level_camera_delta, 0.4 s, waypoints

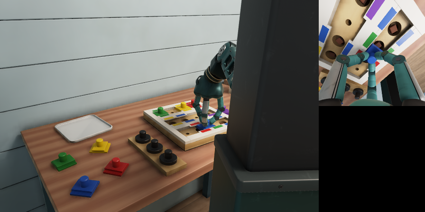R 161 356 751, 0 100 0, 63 0 -77, 17, tips 0 -17 151, 14 8 151, -15 8 151. Base. Camera 411, 0 37 93, 100 0 0

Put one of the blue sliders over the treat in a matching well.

R558499534500500500485t500508496i489492494m509494495 B500500500
